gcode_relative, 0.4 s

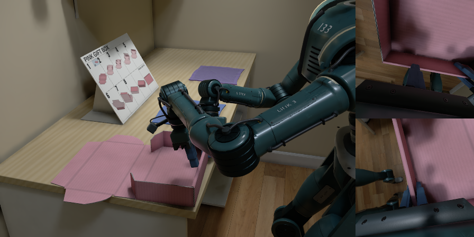R 412 12 829, -5 43 -90, 100 0 -6, 11. L 419 159 886, -26 0 -96, 1 -100 0, 0. Base. Camera 221 987 1441, 25 -86 -44, -96 -27 -2

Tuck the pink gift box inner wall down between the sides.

T1 G91 G1 X0.0 Y0.0 Z0.0 A0.0 B0.0 C0.0 S7.8
T2 G91 G1 X-5.7 Y0.6 Z-2.4 A0.0 B0.0 C0.0 S3.1
